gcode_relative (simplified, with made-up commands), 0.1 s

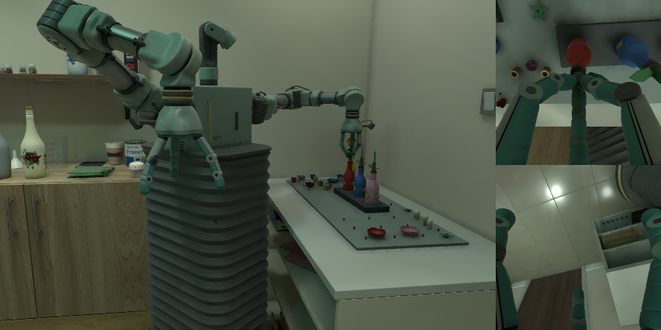R 388 -426 280, 0 0 -100, 0 100 0, 142, tips 0 -82 147, 71 41 147, -71 41 147. L 252 628 202, 0 2 -100, 98 -22 0, 7, tips 0 11 146, 10 -5 146, -11 -5 146. Base. Camera 973 -897 451, -64 74 -19, 76 65 1

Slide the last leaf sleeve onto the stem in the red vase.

T2 G91 G1 X0.0 Y0.0 Z0.0 A0.0 B0.0 C0.0 S0.0
